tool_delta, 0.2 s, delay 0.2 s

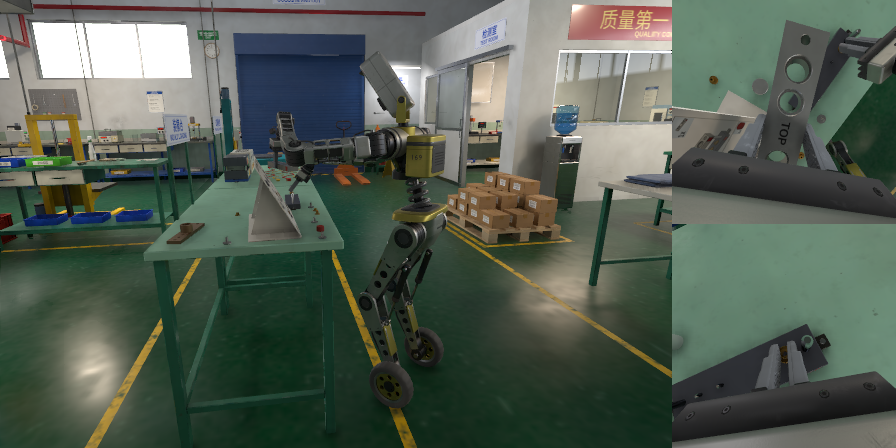R -241 362 2026, -62 78 5, 8 0 100, 11. L -251 205 1787, -13 97 22, 87 0 50, 50. Base. Camera 424, 0 26 96, 100 2 0

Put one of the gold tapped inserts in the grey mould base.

R489500512500500500489 L500501493500500500488 B500500500
